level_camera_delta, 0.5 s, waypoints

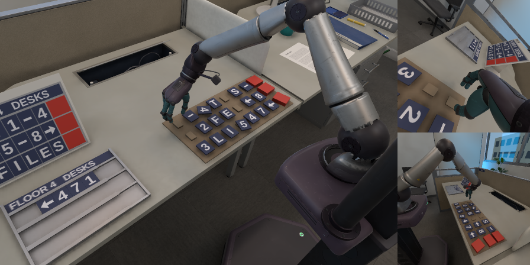R -8 726 775, 0 100 0, -72 0 -69, 48, tips 15 15 124, 23 78 125, 7 78 125, -10 40 66, -21 39 59. Base. Camera 794, 7 72 69, 99 -10 0

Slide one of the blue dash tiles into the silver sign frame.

R552510554500500499501t500500500i500500500m500500500r500500499l500500500 B500500500
